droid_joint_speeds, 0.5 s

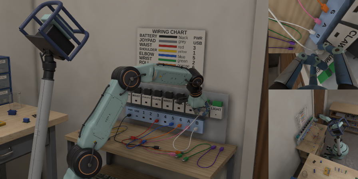R joints 32 15 73 29 56 -40, 599 -248 165, 52 3 -85, 85 -3 52, 33, tips 0 28 103, 20 11 146, -20 12 146. Torso joints 48. Base. Camera -942 -800 652, 83 51 -22, 53 -85 1

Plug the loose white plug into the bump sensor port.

[0.00, 0.00, 0.00, 0.00, 0.00, 0.00, 0.87, 0.000, 0.000, 0.000, -0.020, -0.010, 0.002, 0.020, -0.010, 0.001, 0.000, 0.000, 0.000, 0.000]
